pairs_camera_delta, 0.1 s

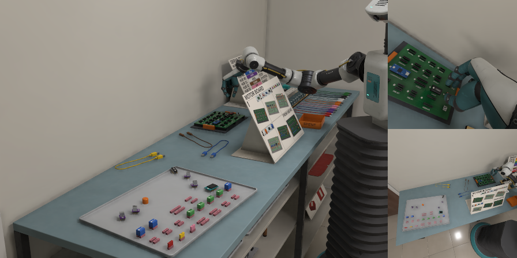R 184 -173 2361, 4 97 24, -87 -8 49, 17, tips 14 30 124, 24 60 125, 6 64 125, -10 41 64, -21 39 58. Base. Camera 722, 0 -95 -31

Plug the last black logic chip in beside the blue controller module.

position x=+18 y=-35 z=-40 rotation rx=-3.6 ry=-2.1 rz=-0.2 grip=+2 thumb thumb_x=+1 thumb_y=+1 thumb_z=+0 index index_x=+0 index_y=+4 index_z=+0 middle middle_x=+0 middle_y=+1 middle_z=+0 ring ring_x=+0 ring_y=+0 ring_z=+1 little little_x=+0 little_y=+0 little_z=+1 | base forward=+0 left=+0 turn_left=+0.0
